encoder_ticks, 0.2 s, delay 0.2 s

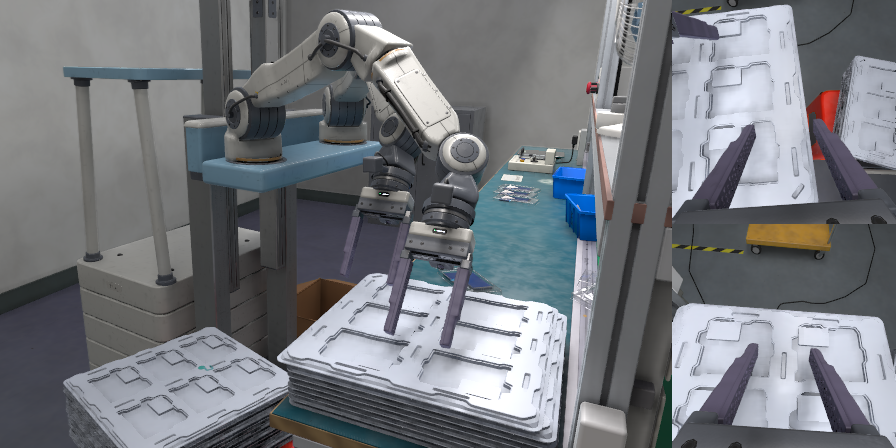R joints 19 59 72 124 -45 106, 809 -517 845, 6 -64 -76, -100 -9 0, 60. L joints -49 63 61 37 32 118, 667 -382 845, 6 -56 -83, -99 -10 0, 68. Torso joints 659. Camera 1025 -1075 1153, -50 82 -28, 85 52 2
2263,2722,2868,3460,1533,3249,60,1489,2760,2747,2466,2415,3386,68,659

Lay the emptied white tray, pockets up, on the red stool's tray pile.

2265,2737,2880,3434,1558,3271,60,1480,2775,2758,2483,2385,3380,68,659
